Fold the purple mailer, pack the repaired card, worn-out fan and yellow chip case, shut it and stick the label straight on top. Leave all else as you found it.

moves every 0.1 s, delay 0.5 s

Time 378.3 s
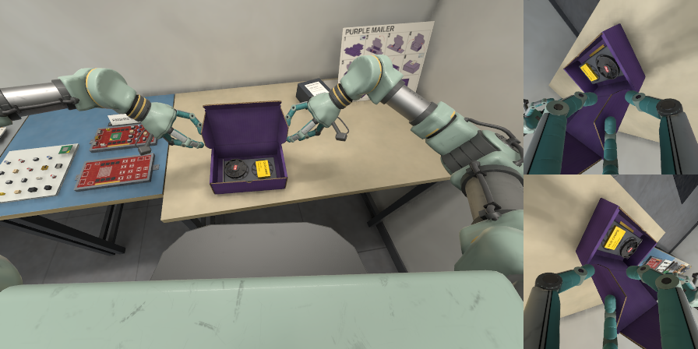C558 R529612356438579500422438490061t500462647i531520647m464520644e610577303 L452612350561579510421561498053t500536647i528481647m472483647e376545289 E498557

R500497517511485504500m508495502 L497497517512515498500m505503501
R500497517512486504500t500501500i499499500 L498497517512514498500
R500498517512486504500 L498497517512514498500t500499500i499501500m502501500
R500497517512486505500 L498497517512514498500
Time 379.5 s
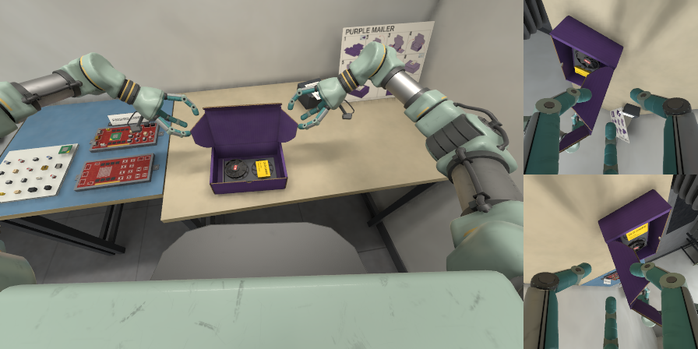C558 R534610374429570495446442439064t500460647i534520647m465520647e602573309 L444610367570571506437558552064t500540647i534480647m465480647e382553295 E498557

L507498499501500500500
R499498498501500500500 L502498498
hold
hold
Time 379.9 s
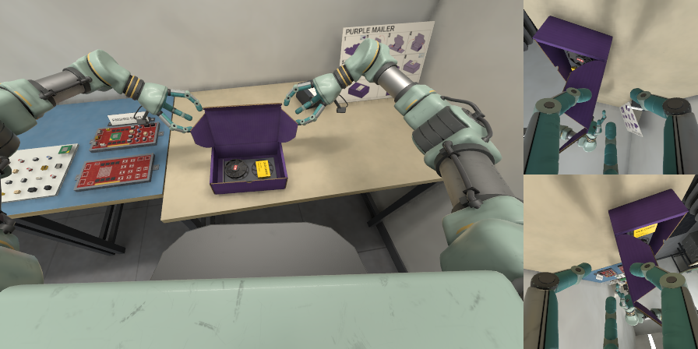C558 R530610378427568494457447427064t500460647i534520647m465520647e595572313 L447610372573569505446552566064t500540647i534480647m465480647e387555300 E498557

hold
hold
hold
R501499497
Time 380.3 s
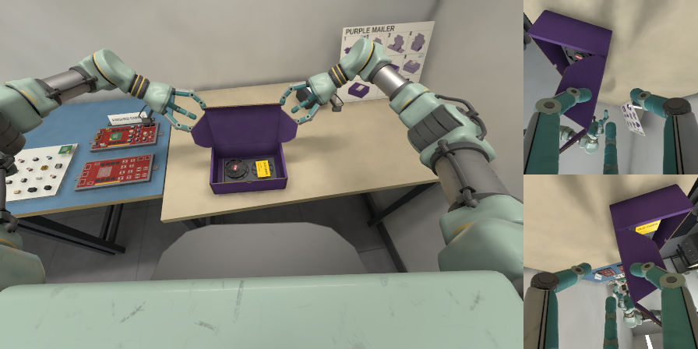C558 R527610378427568494458448426064t500460647i534520647m465520647e593572314 L449610372573568505446552567064t500540647i534480647m465480647e388556301 E498557

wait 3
R495498493 L506498494
R490498489499500500500 L511498490
R487498485 L515498487
R487498484 L515498486
